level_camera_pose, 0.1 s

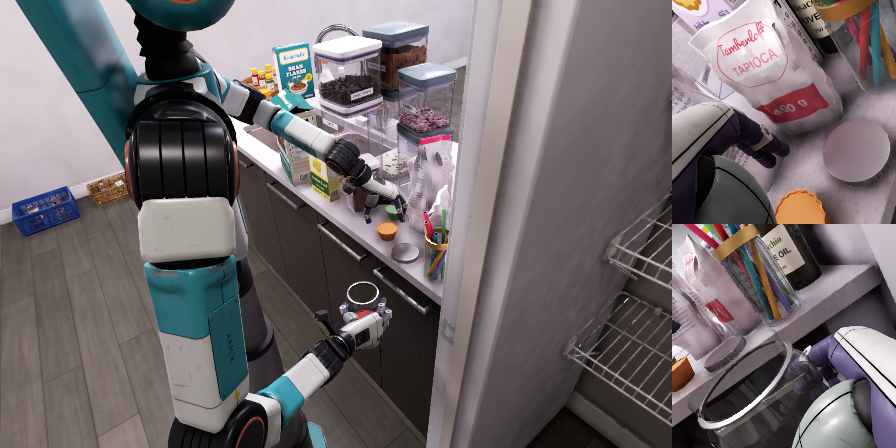R 4 749 667, -4 30 95, 100 0 4, 78, tips 14 3 123, 20 99 121, 4 93 123, -13 95 120, -28 92 103. L 82 651 894, 0 100 -1, -100 0 0, 78, tips 15 -1 122, 24 -94 122, 6 -94 123, -9 -31 78, -19 -32 70. Camera 1650, -5 59 80, 100 9 0
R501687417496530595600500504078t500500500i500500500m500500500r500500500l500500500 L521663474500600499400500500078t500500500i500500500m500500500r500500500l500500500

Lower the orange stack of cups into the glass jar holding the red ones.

R501687417496530595600500504063t505547489i500484503m500485499r501493501l500501500 L522667479501600500400501500078
